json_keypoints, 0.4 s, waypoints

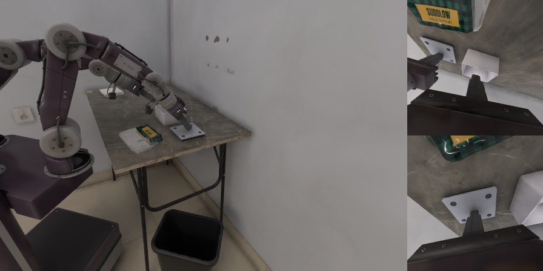R 370 -512 790, 41 -40 -82, 70 71 0, 0. L 424 -341 867, 52 -58 -63, 70 71 -8, 0. Camera -386 -733 1184, 86 17 -48, 23 -97 6
{"right": {"points": [321.6, -463.8, 888.4, 363.3, -519.3, 790.0, 377.4, -505.1, 790.0]}, "left": {"points": [362.2, -271.6, 941.7, 431.4, -334.3, 865.8, 417.5, -348.5, 867.4]}}

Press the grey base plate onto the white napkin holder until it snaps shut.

{"right": {"points": [301.8, -443.6, 891.6, 342.5, -498.0, 792.2, 356.6, -483.8, 792.2]}, "left": {"points": [359.1, -274.7, 942.1, 428.4, -337.4, 866.1, 414.4, -351.6, 867.7]}}
